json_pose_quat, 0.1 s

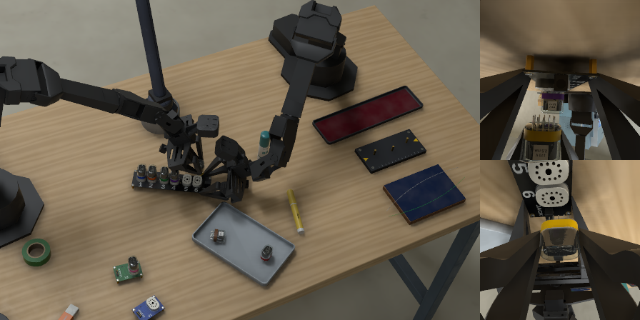R 225 -16 68, 32 41 -85, -80 60 -1, 29. L 242 -14 17, -48 -66 -58, 81 -59 0, 49. Camera 1204 -659 1577, -49 38 -78, 54 84 7
{"right": {"position": [0.225, -0.016, 0.068], "rotation": [0.243, -0.430, 0.862, 0.117], "gripper": 0.029}, "left": {"position": [0.242, -0.014, 0.017], "rotation": [0.207, 0.793, 0.403, -0.407], "gripper": 0.049}}

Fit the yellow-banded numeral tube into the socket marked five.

{"right": {"position": [0.225, -0.029, 0.067], "rotation": [0.245, -0.425, 0.862, 0.127], "gripper": 0.024}, "left": {"rotation": [0.208, 0.793, 0.403, -0.408], "gripper": 0.044}}
